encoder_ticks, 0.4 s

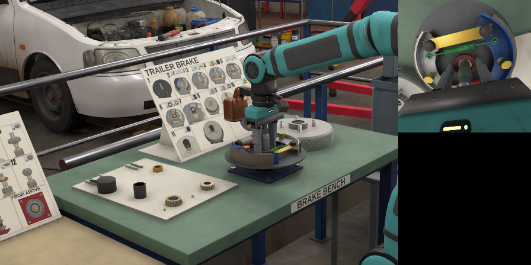R joints 16 -16 124 0 72 -1, 459 -112 870, 0 0 -100, 25 97 0, 50. Camera -313 1446 1466, 51 -81 -30, -85 -52 -5
2227,1863,3464,2047,2865,2032,50

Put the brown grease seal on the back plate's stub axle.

2227,1863,3465,2047,2865,2032,65
